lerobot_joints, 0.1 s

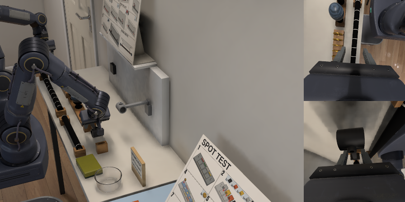R joints 4 16 -7 121 27 51 -120, 359 -141 55, -1 64 -77, -100 -1 1, 40. L joints -8 -10 -37 112 -2 78 63, 271 332 145, 0 -42 -91, -100 -1 1, 55. Torso joints 405. Base. Camera 32 -1609 954, 33 82 -47, 92 -38 -2
{"right_j1.pos": 3.9, "right_j2.pos": 16.2, "right_j3.pos": -6.9, "right_j4.pos": 121.2, "right_j5.pos": 27.5, "right_j6.pos": 50.6, "right_j7.pos": -120.0, "right_grip.pos": 37, "left_j1.pos": -8.5, "left_j2.pos": -10.4, "left_j3.pos": -37.3, "left_j4.pos": 112.5, "left_j5.pos": -1.9, "left_j6.pos": 78.1, "left_j7.pos": 63.0, "left_grip.pos": 50, "t1.pos": 405.4, "forward.pos": 0.0, "left.pos": 0.0, "turn_left.pos": 0.0}

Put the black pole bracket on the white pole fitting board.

{"right_j1.pos": 4.2, "right_j2.pos": 16.1, "right_j3.pos": -6.9, "right_j4.pos": 121.4, "right_j5.pos": 27.9, "right_j6.pos": 50.5, "right_j7.pos": -120.7, "right_grip.pos": 0, "left_j1.pos": -8.5, "left_j2.pos": -10.4, "left_j3.pos": -37.3, "left_j4.pos": 112.5, "left_j5.pos": -1.9, "left_j6.pos": 78.1, "left_j7.pos": 63.0, "left_grip.pos": 50, "t1.pos": 405.4, "forward.pos": 0.1, "left.pos": 0.0, "turn_left.pos": 0.0}
